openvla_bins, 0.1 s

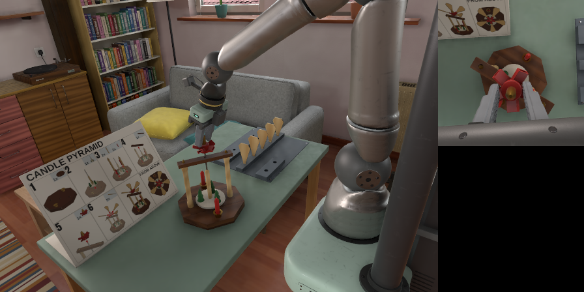R -45 -19 872, -19 76 63, 58 -43 69, 31. Base. Camera 642, -7 -87 -48

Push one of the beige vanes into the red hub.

129 124 124 128 128 128 73 128 128 128
